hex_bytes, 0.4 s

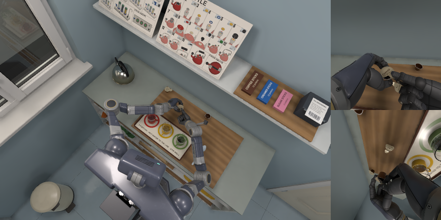R 192 1333 621, -38 0 92, 0 100 0, 0, tips 15 40 125, 16 52 126, 6 45 63, -10 41 57, -22 41 51. L 185 1361 655, 57 81 -9, -25 7 -96, 31, tips 15 -21 125, 24 -68 126, 5 -67 126, -10 -42 56, -22 -41 51. Base. Camera 2347, 5 91 42, 100 -5 0

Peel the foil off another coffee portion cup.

81777388A800800800FFF8008008008008008008008008008058157F6800800800800800800800800800D4D800800800800800800800800800800800800800800800800800800
